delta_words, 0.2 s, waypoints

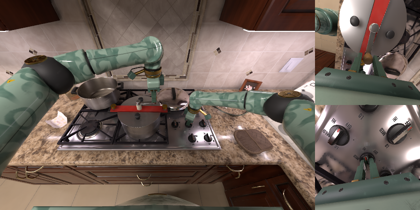R 203 561 401, 0 100 0, -51 0 -86, 13. L -18 334 388, 0 100 1, -8 -1 100, 31. Base. Head 0 45. Camera 596, 0 71 71, 100 0 0

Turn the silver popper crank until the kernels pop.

R right 3 up 1 away 2 tipaway 0 close 13 L left 5 near 36 tipnear 1 cw 28 close 1 B500500500
